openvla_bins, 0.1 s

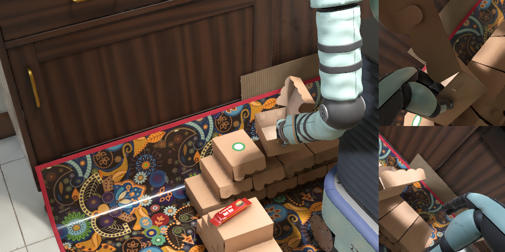R 468 -136 1706, 5 78 62, -41 -55 72, 81, tips 13 -10 103, 18 89 104, 3 90 105. L 271 48 1799, 0 65 76, 27 73 -63, 0, tips 14 -36 104, 20 -43 104, 6 -44 106. Camera 1397, -5 -78 -62

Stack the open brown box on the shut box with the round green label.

128 128 128 128 128 128 255 128 128 128 128 128 128 128 128 128 128 123 124 129 128 128 0 128 128 128 128 128 128 128 128 128
